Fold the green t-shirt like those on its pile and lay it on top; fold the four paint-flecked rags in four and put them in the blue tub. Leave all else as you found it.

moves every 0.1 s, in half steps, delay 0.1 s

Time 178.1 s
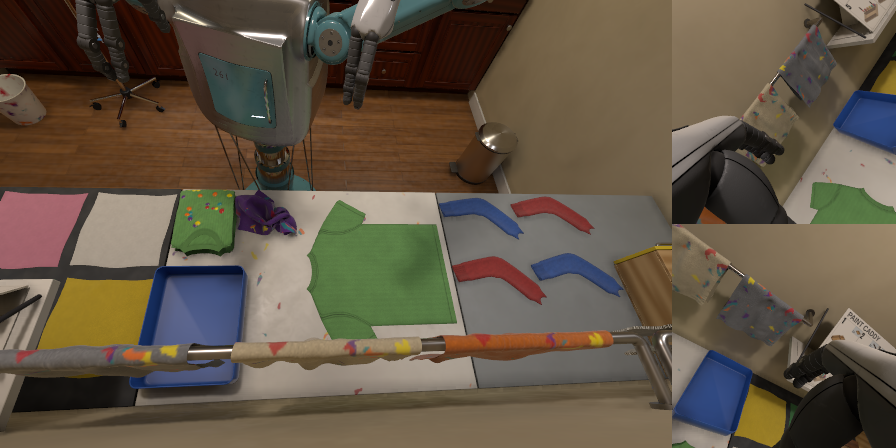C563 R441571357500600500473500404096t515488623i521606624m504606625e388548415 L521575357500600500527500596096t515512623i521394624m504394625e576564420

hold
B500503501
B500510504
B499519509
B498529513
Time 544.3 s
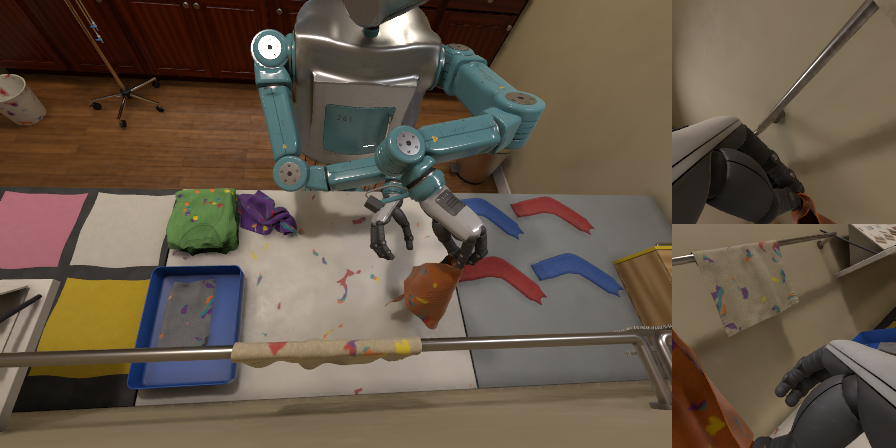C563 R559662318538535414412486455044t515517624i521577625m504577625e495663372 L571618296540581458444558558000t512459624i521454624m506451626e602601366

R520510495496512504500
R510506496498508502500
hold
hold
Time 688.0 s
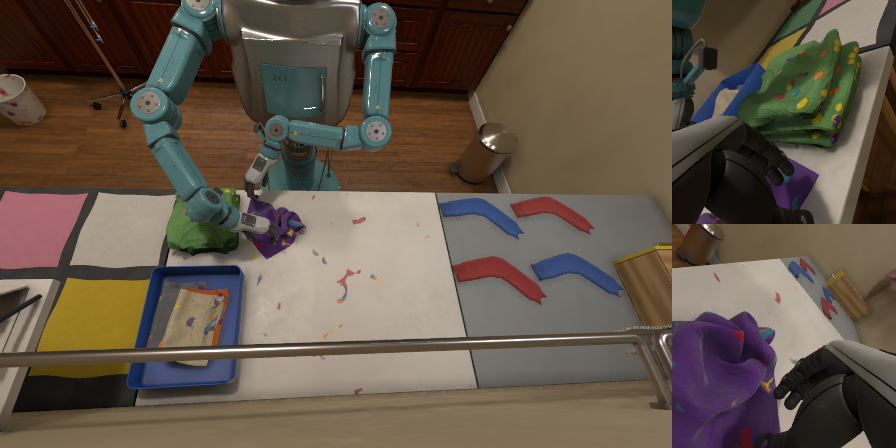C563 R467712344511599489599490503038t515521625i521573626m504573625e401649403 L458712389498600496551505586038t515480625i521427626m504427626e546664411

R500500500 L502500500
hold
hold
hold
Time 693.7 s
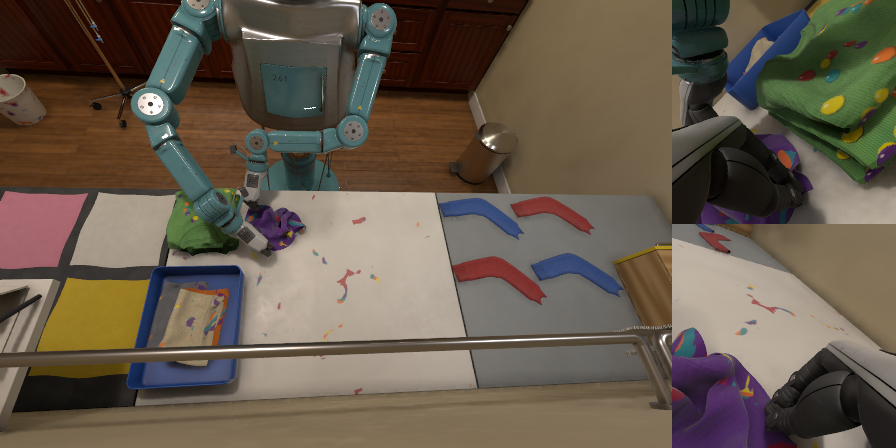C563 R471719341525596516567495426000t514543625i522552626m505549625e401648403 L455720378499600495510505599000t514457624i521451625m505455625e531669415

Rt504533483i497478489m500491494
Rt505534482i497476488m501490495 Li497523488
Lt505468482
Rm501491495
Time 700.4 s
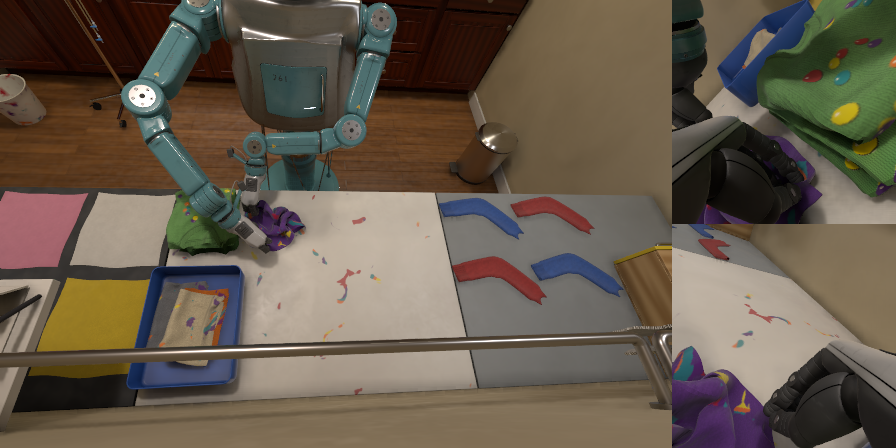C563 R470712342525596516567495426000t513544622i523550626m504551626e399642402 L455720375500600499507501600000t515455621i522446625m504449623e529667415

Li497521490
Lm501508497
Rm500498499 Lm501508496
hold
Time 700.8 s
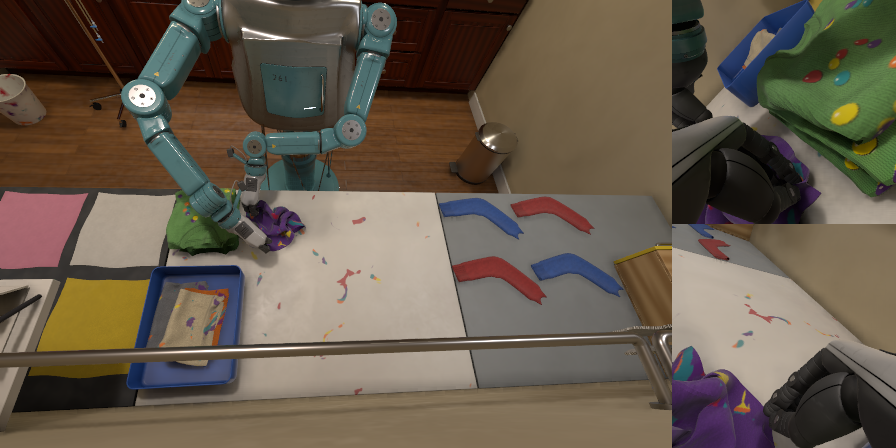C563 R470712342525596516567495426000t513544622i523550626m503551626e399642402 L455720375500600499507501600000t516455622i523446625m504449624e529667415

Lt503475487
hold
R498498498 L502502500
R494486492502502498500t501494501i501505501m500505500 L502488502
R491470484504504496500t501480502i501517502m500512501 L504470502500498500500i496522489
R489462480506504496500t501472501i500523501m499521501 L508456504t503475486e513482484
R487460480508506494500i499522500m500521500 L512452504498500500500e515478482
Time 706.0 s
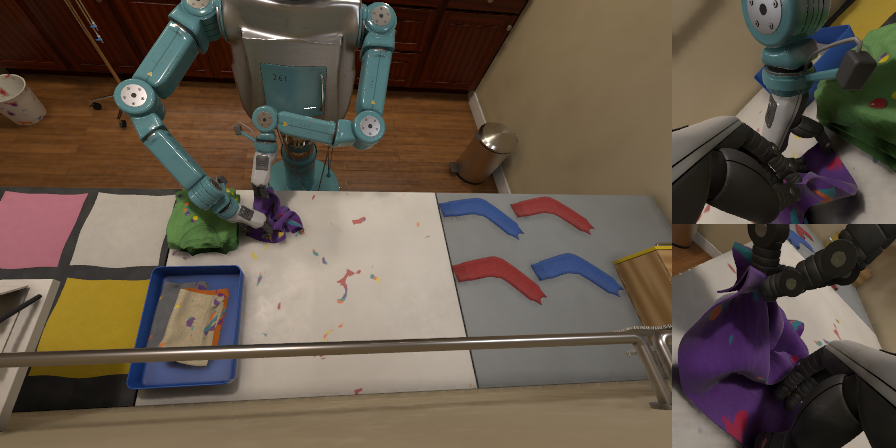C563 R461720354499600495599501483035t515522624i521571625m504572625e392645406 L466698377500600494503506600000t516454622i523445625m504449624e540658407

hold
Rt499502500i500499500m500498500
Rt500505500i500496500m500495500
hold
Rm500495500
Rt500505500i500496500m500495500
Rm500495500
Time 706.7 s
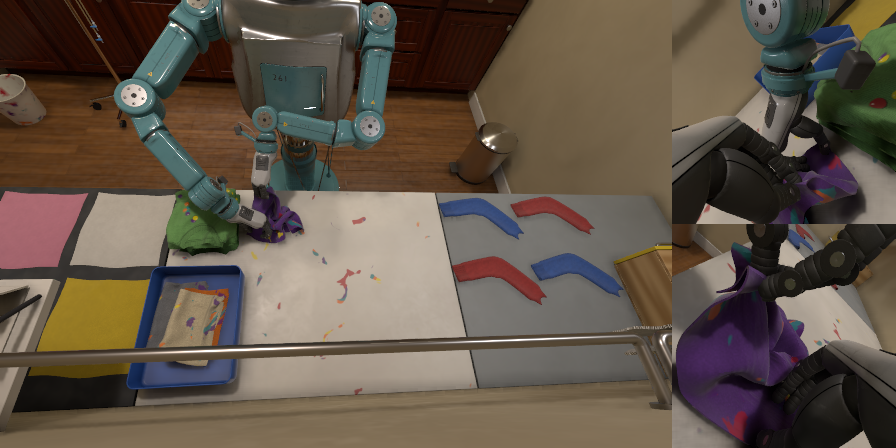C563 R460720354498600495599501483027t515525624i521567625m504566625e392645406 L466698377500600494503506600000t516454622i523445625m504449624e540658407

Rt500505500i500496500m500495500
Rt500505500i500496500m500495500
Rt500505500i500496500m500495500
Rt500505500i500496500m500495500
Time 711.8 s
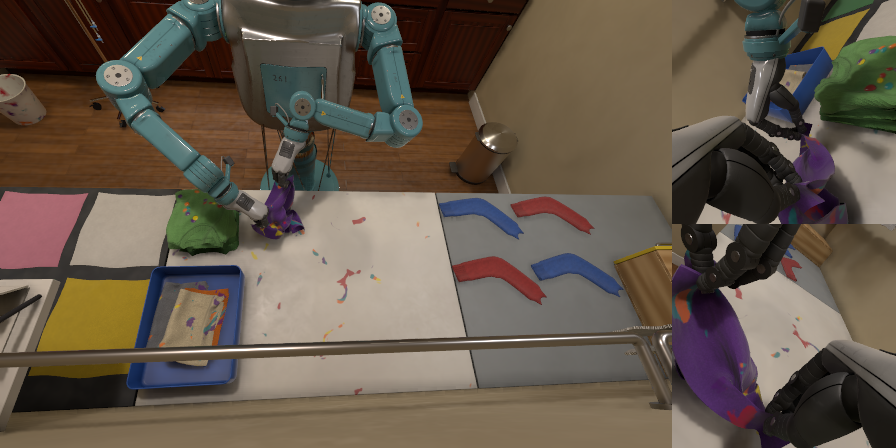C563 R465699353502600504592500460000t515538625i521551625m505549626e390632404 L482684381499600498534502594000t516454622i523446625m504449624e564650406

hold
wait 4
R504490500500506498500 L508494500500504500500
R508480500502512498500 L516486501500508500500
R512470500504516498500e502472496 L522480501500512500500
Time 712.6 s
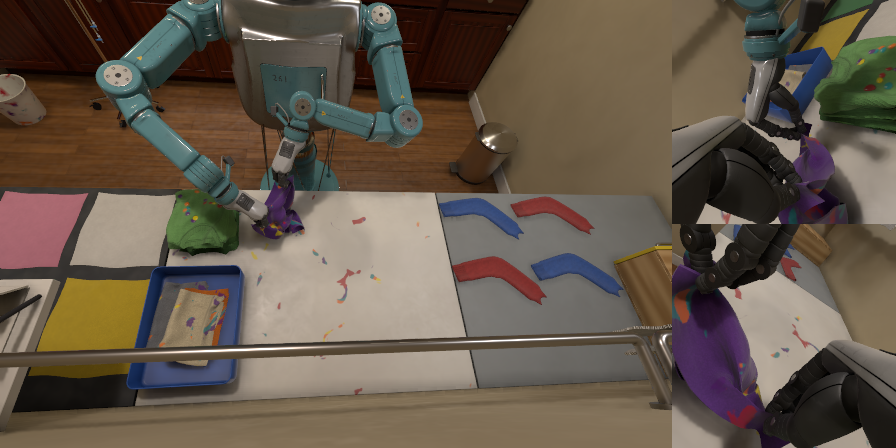C563 R466698353502600504590499457000t515538625i521551625m505549626e390631404 L483684381499600498535502593000t516454622i523446625m504449624e566650407

R514468500506518498500 L524478503500514500500
R514464502506518498500 L528476501500514500500
R514462502506520496500 L530474501500514500500
R516460505506522496500 L532472501502516500500
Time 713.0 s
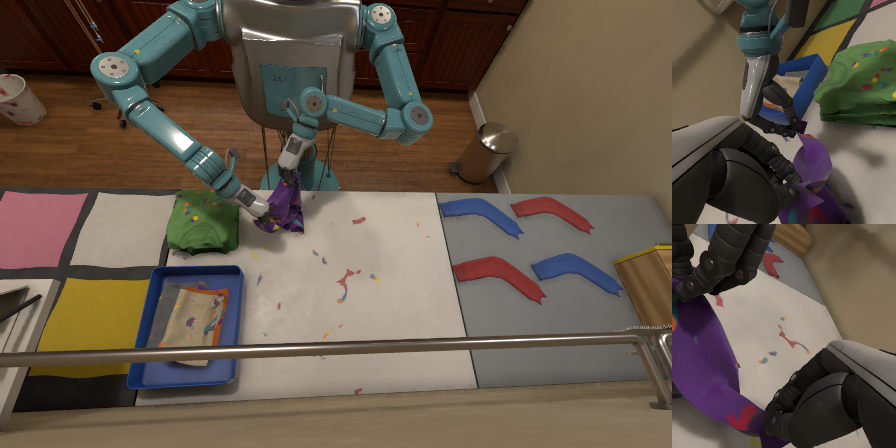C563 R469691353505600507584500446000t515538625i521551625m505549626e390625404 L489679381499600498544503590000t515454622i523446625m504449624e573647408

R516458505506524496500 L534470501502518498500
R516456507504526496500 L536470501502518498500
R516454511506526496500e500460504 L538468501500518500500
R516452513506528494500e502458504 L540468499500518500500
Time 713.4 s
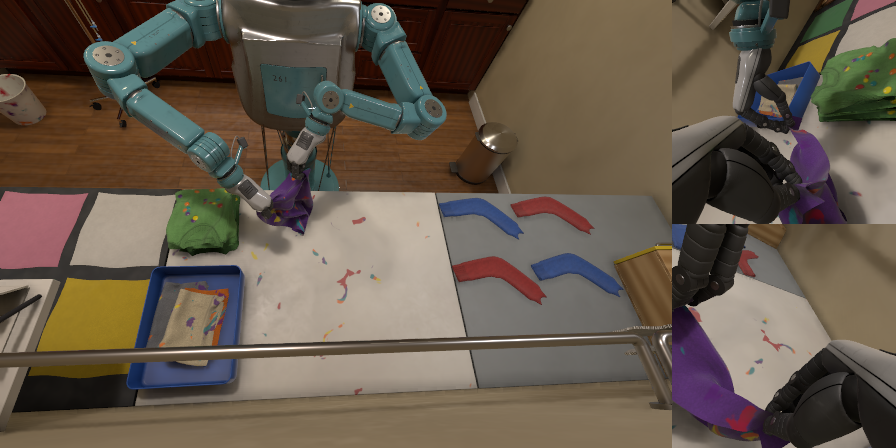C563 R472682355509599510573500432000t515538625i521551625m505549626e390618404 L496673381499600499555501583000t515454622i523446625m504449624e582643411

R518452515506528496500 L540466497502518500500
R517452519506528496500 L542466495502518500500
R517452521506528496500 L542466493502520498500
R517450521506530494500 L542466491500520498500
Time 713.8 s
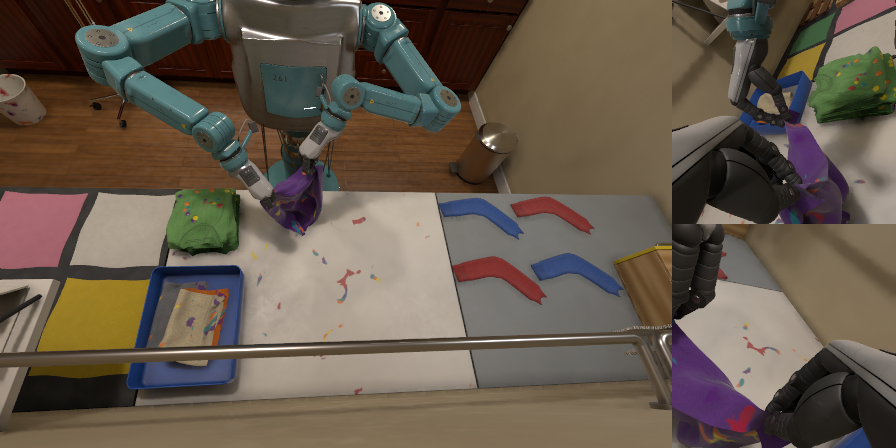C563 R476672358514598512558501419000t515538625i521551625m505548626e391610405 L505666381499600499566501575000t515454622i523446625m504449624e590638416

R515452523506530494500 L542466491500520498500
R513454522506530494500 L542468491502520500500
R513454522506528494500e506464508 L540466491502520500500
R511456522504528494500 L536466491500518500500e520478515
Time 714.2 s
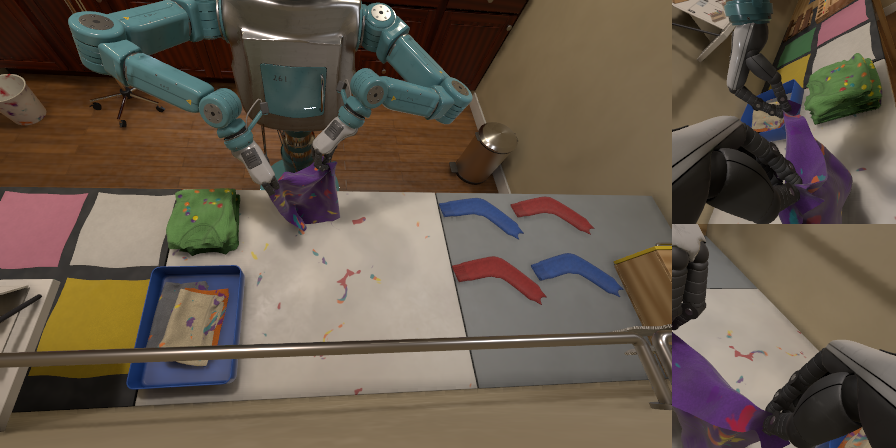C563 R479662363521597512540503408000t516538625i521551625m505548625e392603407 L513658379500600500576500565000t515454622i523446625m504449624e596635420

R511460522504528494500 L534468493500518498500
R509462520504528494500 L532470493500518500500
R507464520504526494500 L532470493500518500500
R507464520502524494500 L528472493500518500500
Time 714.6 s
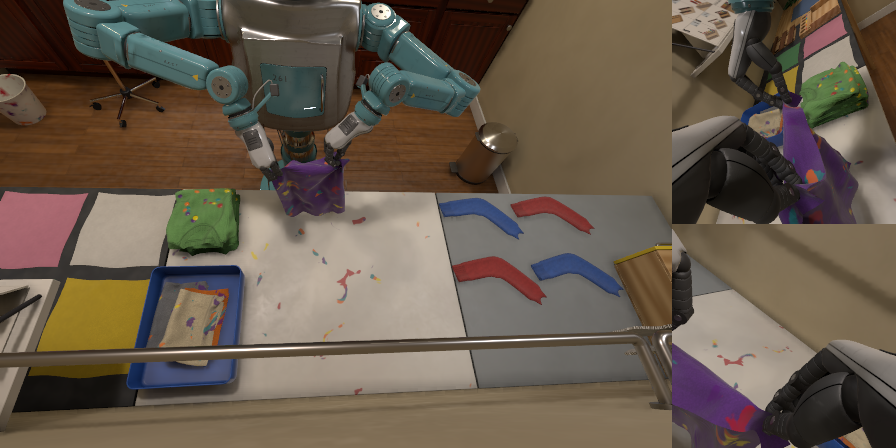C563 R481653367527596510521504402000t516538625i521551625m505548625e393597408 L520652377500600500584500554000t515454622i522447625m504449624e599631422

R507468520502524496500 L526472493500516498500
R507472520502522496500 L522476493500516498500
R505474518502520496500 L520476493500514500500
R503478516500518496500 L518480495500512500500
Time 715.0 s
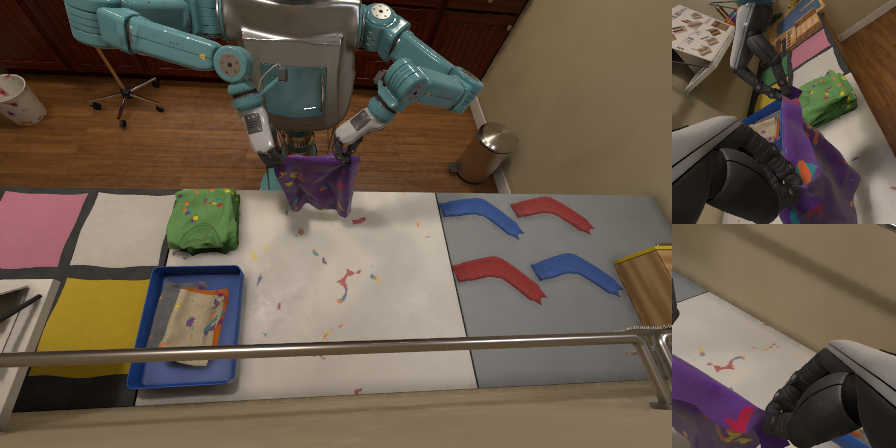C563 R483646371532595506504505400000t516538625i521551625m505548625e395593409 L526646376500600500590500544000t515454622i522447625m504449624e599630423

R504480514500516496500 L516484495500510500500
R502488508 L510490496
hold
hold
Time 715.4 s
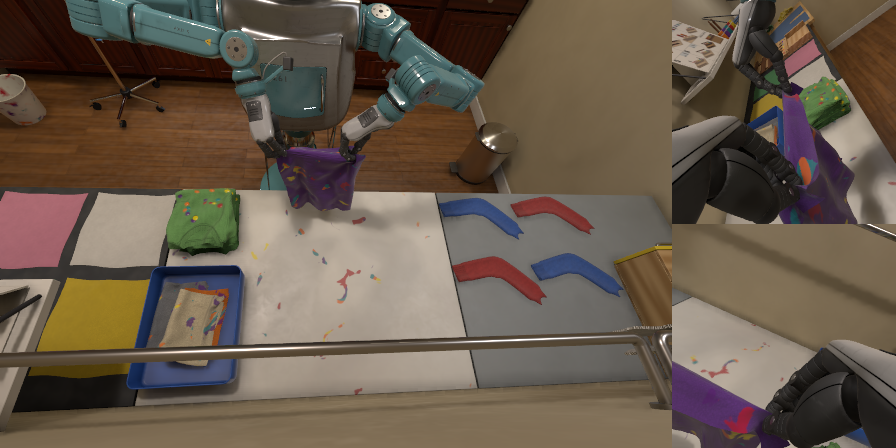C563 R484643373534594503496505400000t516538625i521551625m505547625e396591410 L528643375500600500592500538000t515454622i522447625m504448624e599629422

hold
hold
hold
hold
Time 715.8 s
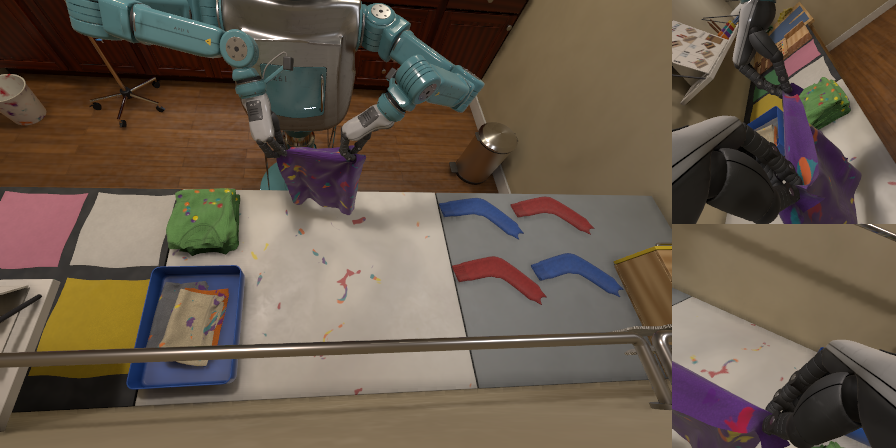C563 R484643373534594503496505400000t516538625i521551625m505547625e396591410 L528643375500600500592500538000t515454622i522447625m504448624e599629422

hold
hold
hold
hold
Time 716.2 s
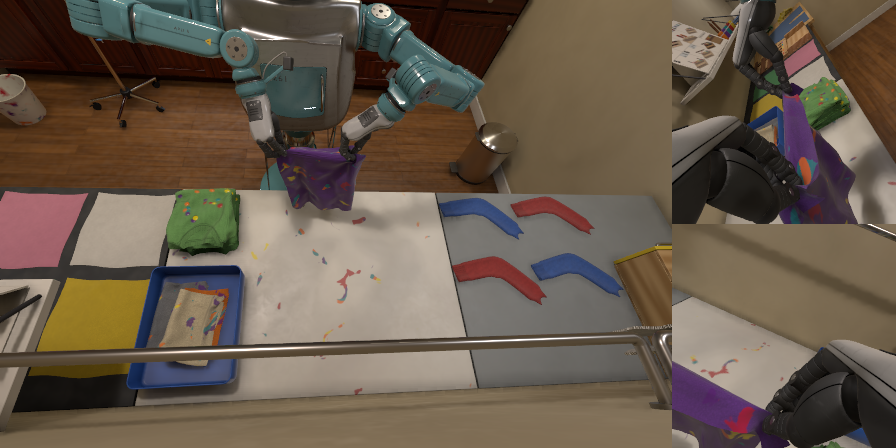C563 R484643373534594503496505400000t516538625i521551625m505547625e396591410 L528643375500600500592500538000t515454622i522447625m504448624e599629422

hold
hold
hold
hold
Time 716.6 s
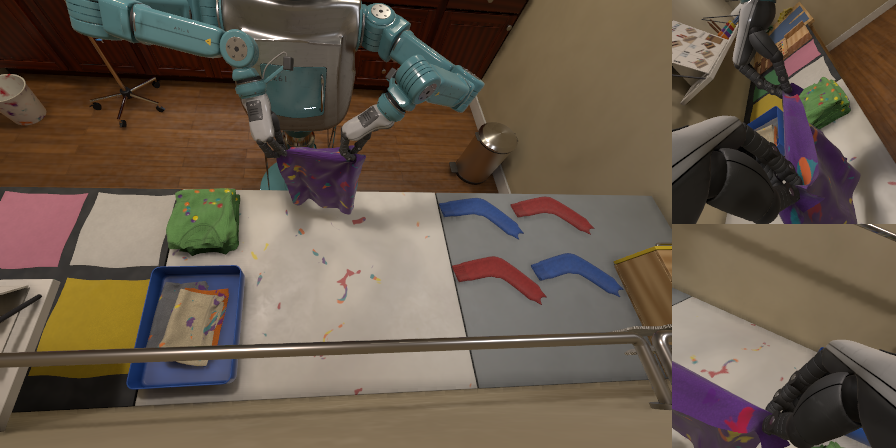C563 R484643373534594503496505400000t516538625i521551625m505547625e396591410 L528643375500600500592500538000t515454622i522447625m504448624e599629422

hold
hold
hold
hold
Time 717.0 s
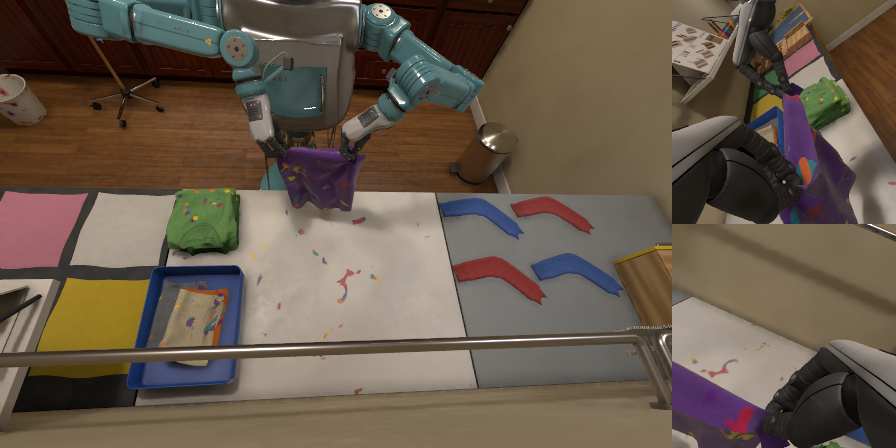C563 R484643373534594503496505400000t516538625i521551625m505547625e396591410 L528643375500600500592500538000t515454622i522447625m504448624e599629422

hold
hold
hold
hold
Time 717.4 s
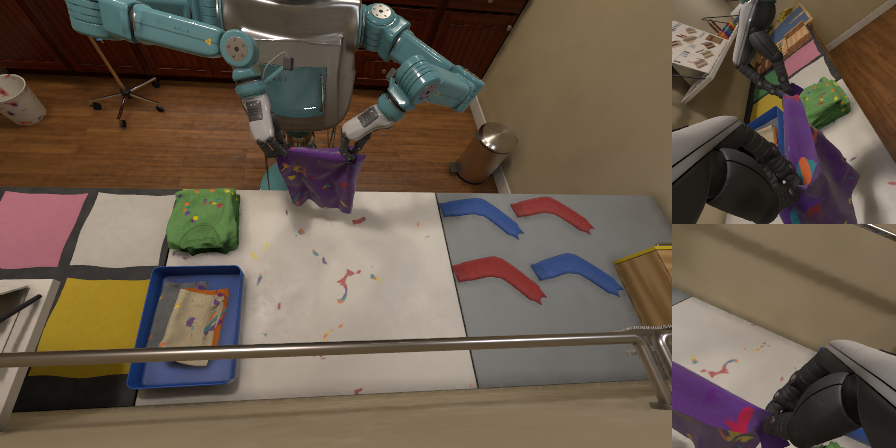C563 R484643373534594503496505400000t516538625i521551625m505547625e396591410 L528643375500600500592500538000t515454622i522447625m504448624e599629422

hold
hold
hold
hold
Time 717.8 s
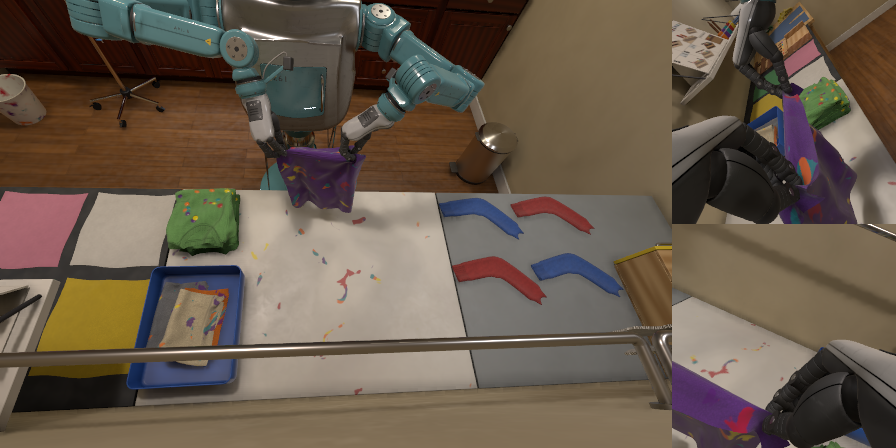C563 R484643373534594503496505400000t516538625i521551625m505547625e396591410 L528643375500600500592500538000t515454622i522447625m504448624e599629422

hold
hold
hold
hold
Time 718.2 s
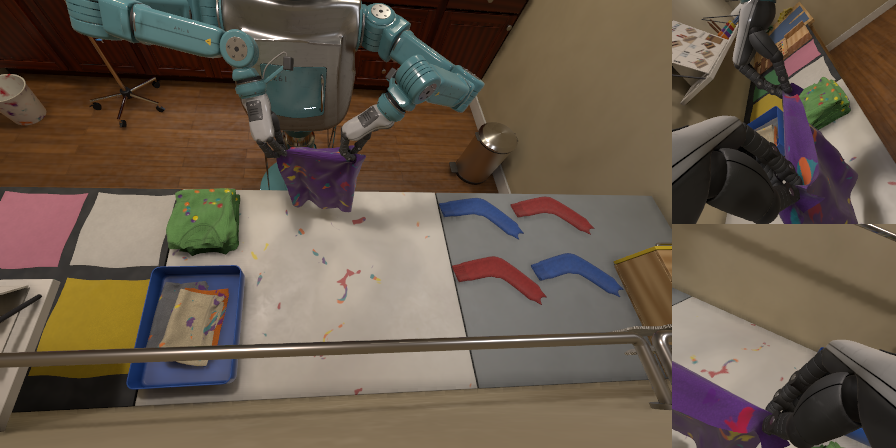C563 R484643373534594503496505400000t516538625i521551625m505547625e396591410 L528643375500600500592500538000t515454622i522447625m504448624e599629422

hold
hold
R498506508 L502508506
R497512516 L502514514
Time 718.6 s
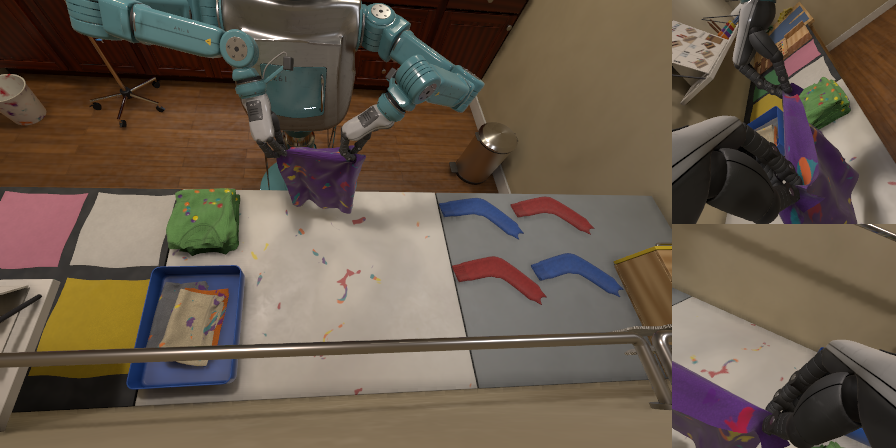C563 R484644374534594503496505400000t516538625i521551625m505547625e396591410 L528643376500600500592500538000t515454622i522447625m504448624e600629423

R497514520e498496504 L501520520
R499516522 L501522520
R499518522 L503522520
R499520520 L501524518
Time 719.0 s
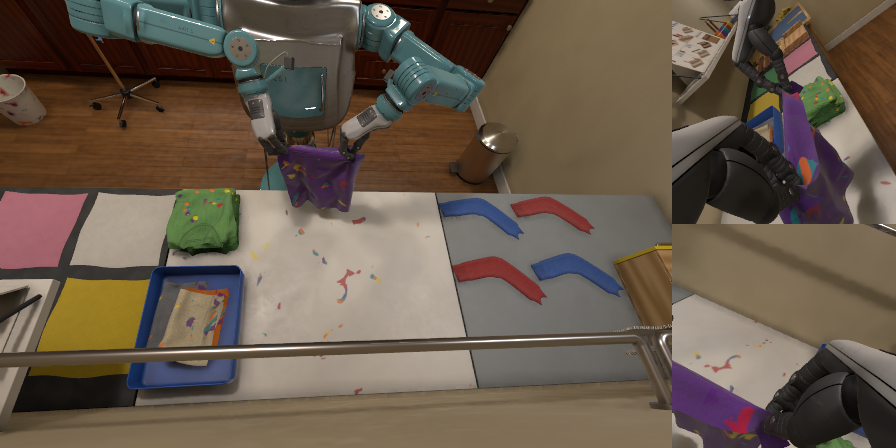C563 R484647379535594503496505400000t516538625i521551625m505547625e396590410 L528647380500600499592500538000t515454622i522447625m504448624e602631425

R497522516 L501526516
R498524514 L502528514502500498500
R498524510 L502528512
R500524506 L502528510500500500500
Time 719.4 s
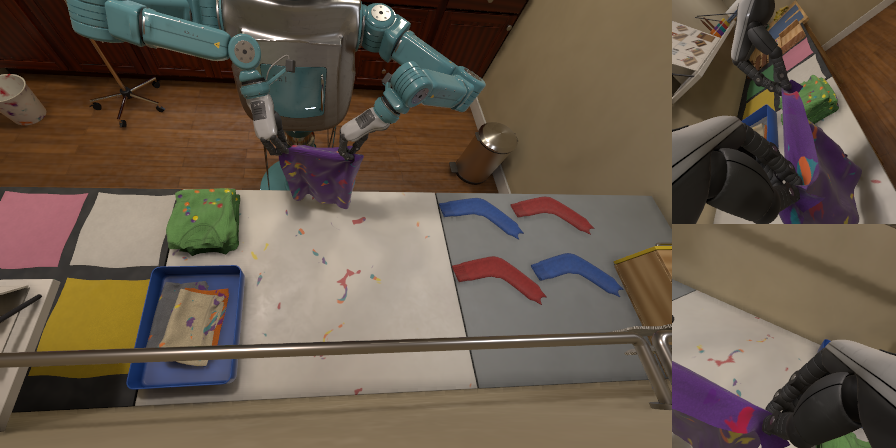C563 R484651381535594503495505400000t516538625i521551625m505547625e396592409 L528652383500600500593500538000t515454622i522447625m504448624e604633428

R500526498 L502530508
R498528492502500500500 L502532504
R499530484504500502500 L502532496
R499530476504500502500 L500532488
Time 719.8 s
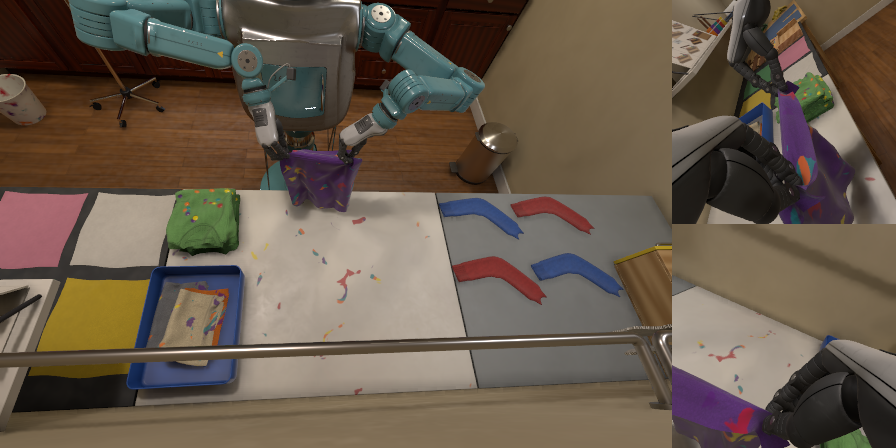C563 R484657380534594504495506400000t516538625i521551625m505547625e397595407 L528658383500600500593500538000t515454622i522447625m504448624e605636430

R499530472504500502500e506516490 L503532482
R499530470e504512492 L503534478500502498500
R499530470502500502500 L503534472
R499530470 L501534470500502500500
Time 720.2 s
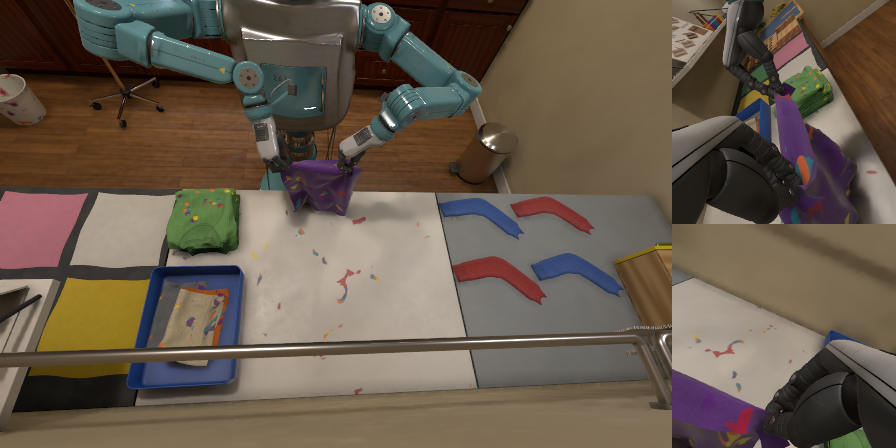C563 R485662375533594506495508400000t516538625i521551625m505547625e399598405 L529665379500600500593500537000t515454622i522447625m504448624e604639429

R499532470 L501534470
R497532472500498502500 L503532472
R497532472 L503532472500500498500
R499530472 L503532472
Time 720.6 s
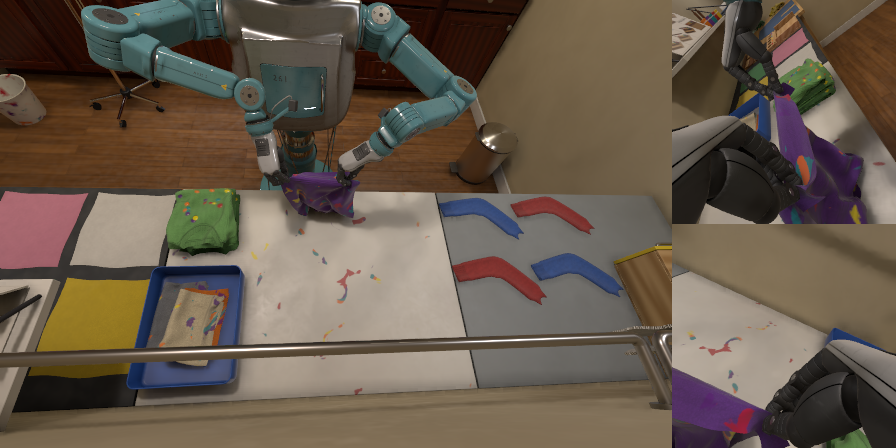C563 R485669369532594507496509400000t516538625i521551625m505547625e401602403 L529671373500600500593500536000t515454622i522447625m504448624e601642427

R499532472498500502500 L501534472
R499532472 L503534472500500500500e490506492
R499530470498500502500 L503532470
R497530470 L503530470
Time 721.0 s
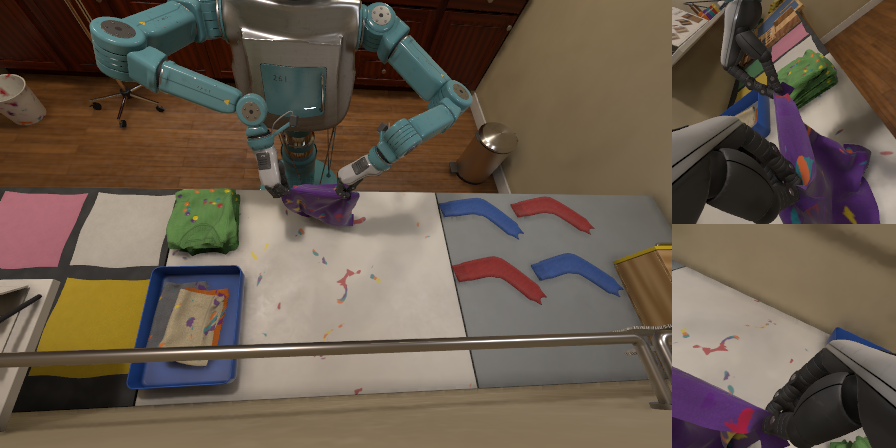C563 R485675363531595506495508400000t516538625i521551625m505547625e403606401 L529677367500600500593500536000t515454622i522447625m504448624e599643425

R497530470500500502500 L503530470
R499528472500500502500e516512493 L501530472500502498500
R499526472498500504500 L503530470
R499524470 L503528470
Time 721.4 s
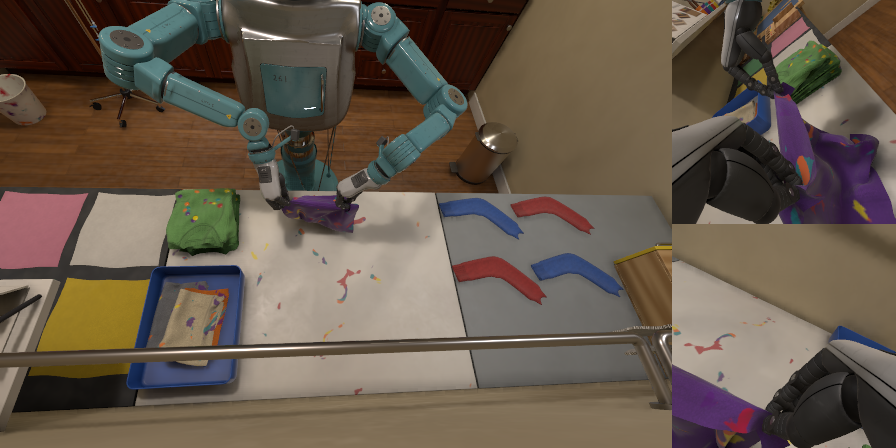C563 R486680358530595506495507400000t516538625i521551625m505547625e406609400 L529683361500600501594500534000t515454622i522447625m504448624e595646422

R497526470498500502500 L503526470
R497524472498500502500 L501524472498500500500
R499522472 L503524472
R499522472496500504500 L503522470
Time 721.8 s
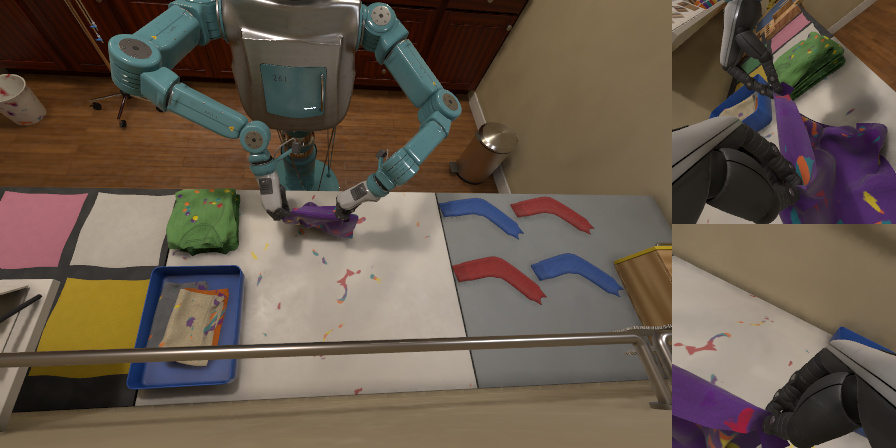C563 R486685352529596505495506400000t516538625i521551625m505547625e408613398 L529688355500600500594500534000t515454622i522447625m504448624e591647420

R497522474 L503522470500500498500
R497520474496498504500 L503520472
R497520476 L503518474
R499518476496500502500 L503516474
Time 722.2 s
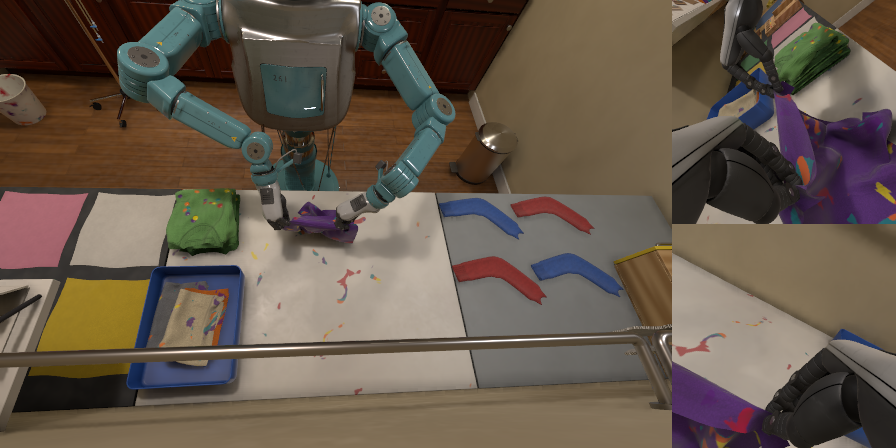C563 R486689347527596502496504400000t516538625i521551625m505547625e411616397 L530692349500600500594500534000t515454622i522447625m504448624e587649417

R499516476496500502500 L503516476
R497516478e514506496 L503516476
R497514480498500504500 L503514478500502500500
R497512480 L503512478
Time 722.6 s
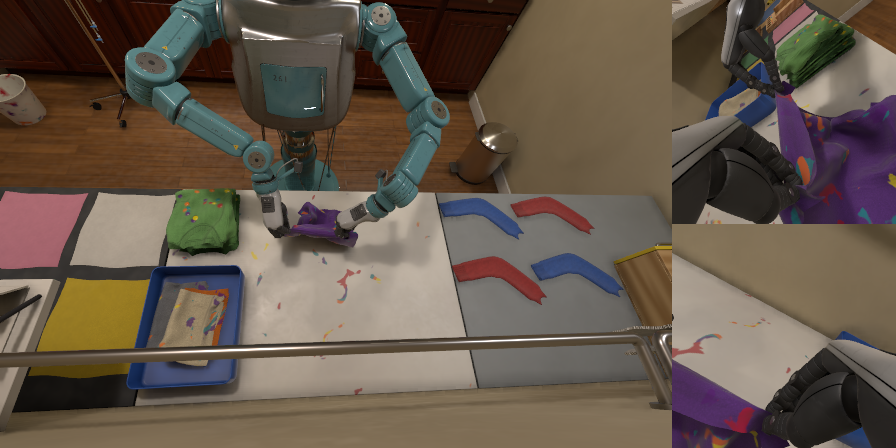C563 R486692343526597501495502400000t516538625i521551625m505547625e413618397 L530694345500600500594500534000t515454622i522447625m504448624e584649415

R499514482496500502500 L503512480
R497512484 L503510484
R496508490498500502500 L502506490
hold
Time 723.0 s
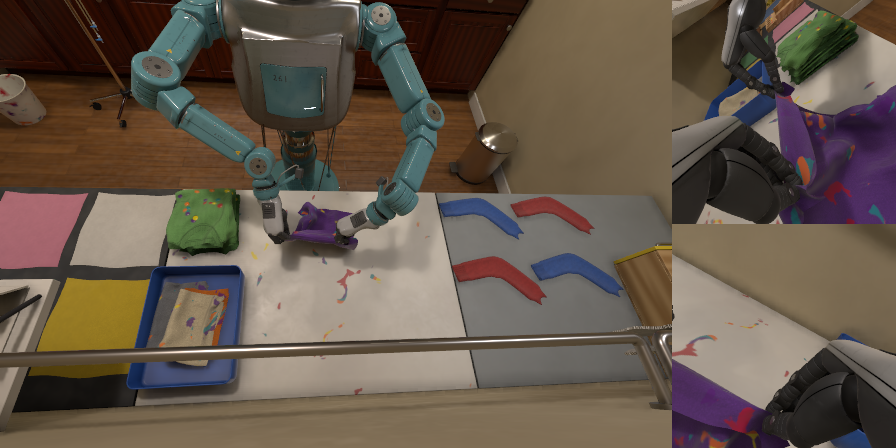C563 R486694339525597499495500400000t516538625i521551625m505547625e415619396 L530696341500600501594500533000t515454622i522447625m504448624e579649412

hold
L500502500
hold
hold
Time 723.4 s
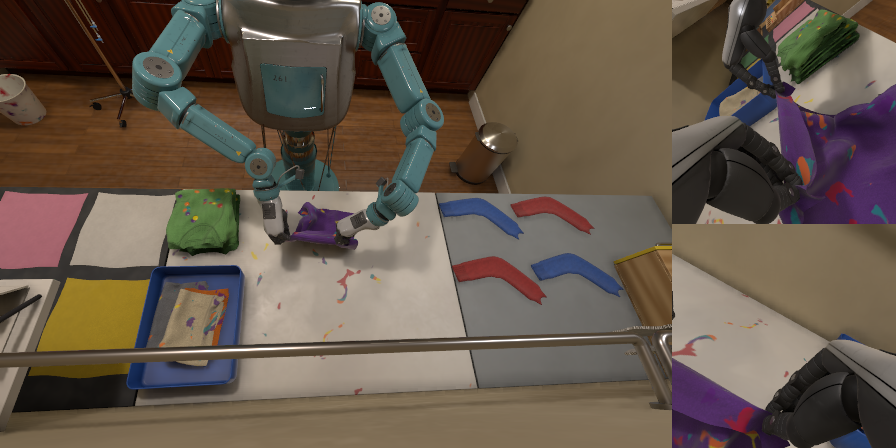C563 R486694339524597499495500400000t516538625i521551625m505547625e415619396 L530696341500600500594500533000t515454622i522447625m504448624e579649412

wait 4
R498492506500498506500 L502492506
R498484510500498510500 L502482514
R499476516498498512500 L501472520
R501474518498500514500 L501470522
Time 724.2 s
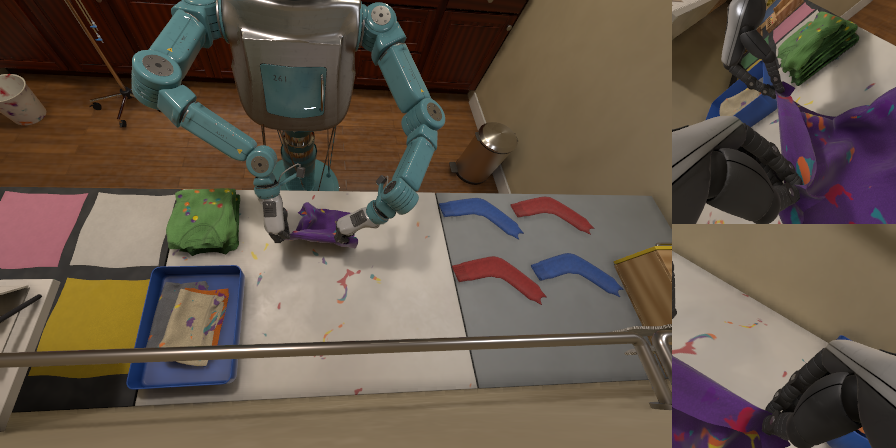C563 R486692341520598499496499400000t516538625i521551625m505547625e416617396 L530694343500600500594500533000t515454622i522447625m504448624e582648413

R501470520497500516500 L501466524500498498500
R501466524497498516500 L501462528
R503464528497498518500 L501458532500498500500e532482515
R503462530497498518500 L499458532m500510495e532480515
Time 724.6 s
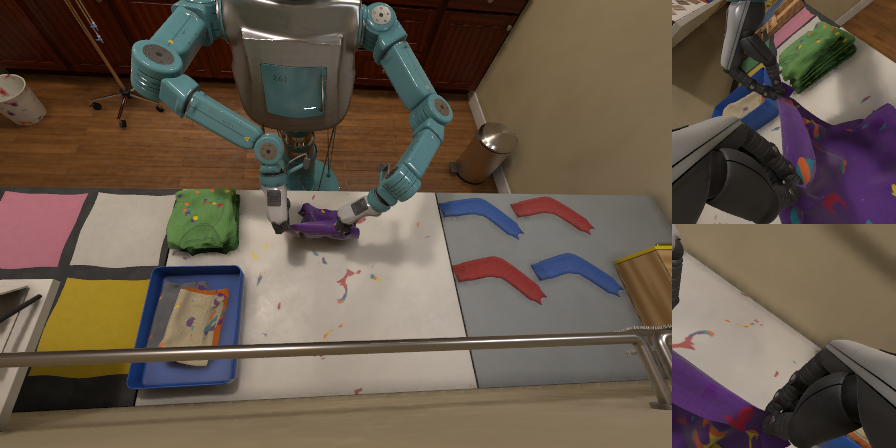C563 R486685345510599496497497400000t516538625i521551625m505547625e419610397 L530686348500600500594500534000t515454622i522447625m504448624e587646416

R503458530497498518500e520456509 L499458534
R503458532495498516500 L499456536500498500500
R503456536495498516500 L499454538
R503458540495498516500 L499456540502498500500
